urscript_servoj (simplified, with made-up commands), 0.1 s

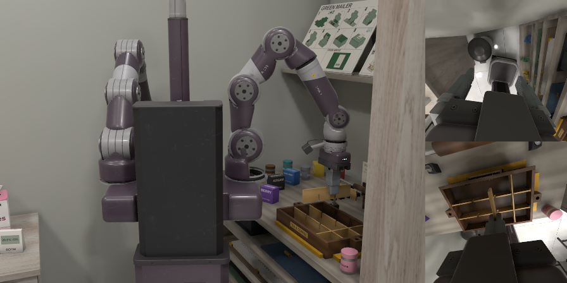R joints 95 -3 27 124 0 33 -25, 38 -447 152, 0 1 -100, -94 -33 -1, 3. L joints -4 27 5 112 0 36 4, 430 163 133, 0 0 -100, 0 -100 0, 94. Torso joints 725. Base. Camera -1270 -67 605, 97 -2 -22, -2 -100 -1
right: servoj([1.6602, -0.0483, 0.4724, 2.1593, 0.0031, 0.5709, -0.4294])
right: rq_move(246)
left: servoj([-0.0688, 0.4679, 0.0888, 1.9626, 0.0010, 0.6236, 0.0679])
left: rq_move(0)
set_torso([0.725])
set_base([0.000, 0.000, 0.0000])

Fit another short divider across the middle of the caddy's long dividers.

right: servoj([1.6622, 0.0520, 0.5457, 2.1575, -0.0102, 0.3954, -0.4227])
right: rq_move(255)
left: servoj([-0.0688, 0.4636, 0.0967, 1.9588, 0.0003, 0.6232, 0.0685])
set_base([0.000, 0.000, 0.0002])
